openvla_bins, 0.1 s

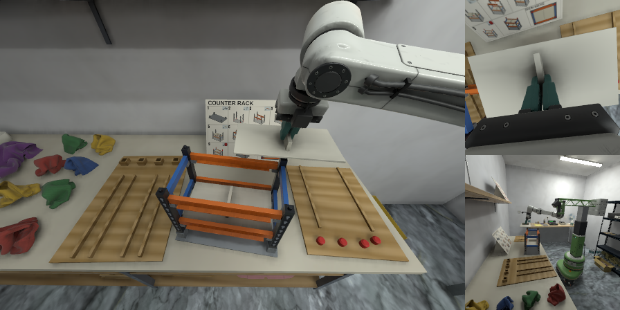R 147 -58 430, 1 50 87, 99 8 -6, 9. Base. Head 0 43. Camera 588, 0 -73 -68

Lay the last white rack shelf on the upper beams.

111 135 122 128 129 129 0 128 128 128 128 128
